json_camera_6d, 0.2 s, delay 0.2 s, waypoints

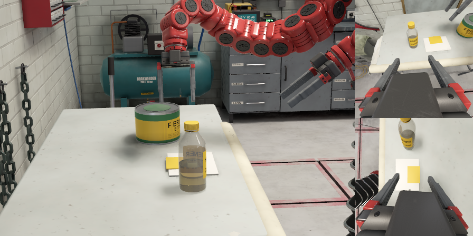R -1 -57 1641, 3 98 -20, -100 5 5, 80. L 283 -51 1441, -77 62 15, -3 -27 96, 80. Camera 1501, -2 -96 -26
{"right": {"position": [-0.001, -0.057, 1.641], "rotation": [-0.060, -0.201, -0.978, -0.998, 0.045, 0.052], "gripper": 0.080}, "left": {"position": [0.283, -0.051, 1.441], "rotation": [-0.636, -0.737, -0.229, -0.030, -0.273, 0.962], "gripper": 0.080}}

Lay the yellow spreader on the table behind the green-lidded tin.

{"right": {"position": [0.001, -0.058, 1.652], "rotation": [0.027, -0.203, -0.979, -0.999, 0.033, -0.034], "gripper": 0.080}, "left": {"position": [0.283, -0.050, 1.440], "rotation": [-0.636, -0.737, -0.228, -0.029, -0.272, 0.962], "gripper": 0.080}}
